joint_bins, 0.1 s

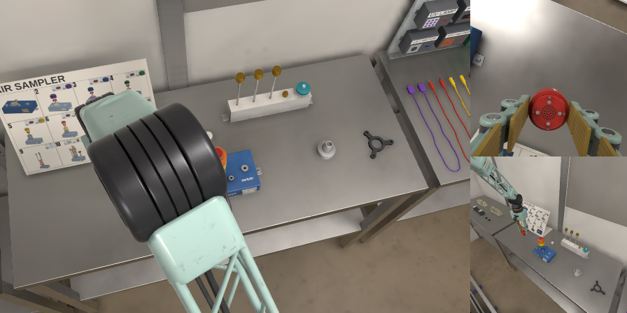R joints -18 48 96 1 35 3, 817 257 1002, 1 1 -100, -25 97 1, 57. Torso joints 265. Base. Camera 318 148 2151, 39 -15 -91, -25 -97 5

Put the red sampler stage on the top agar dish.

133 125 129 129 132 115 75 128 128 128 128
